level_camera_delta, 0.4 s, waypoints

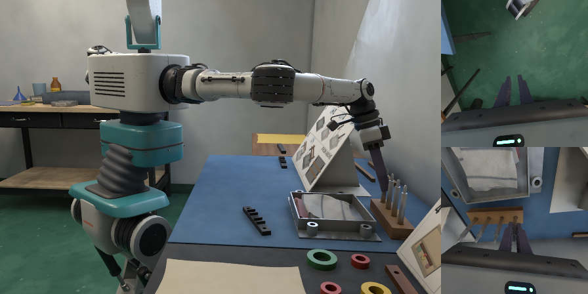R 440 301 853, 32 94 -12, 36 0 93, 11. L -281 250 1513, -5 97 24, -98 0 -18, 19. Base. Camera 1180, 0 23 97, 100 0 0

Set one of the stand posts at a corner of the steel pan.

R492457501500498500489 B500500500
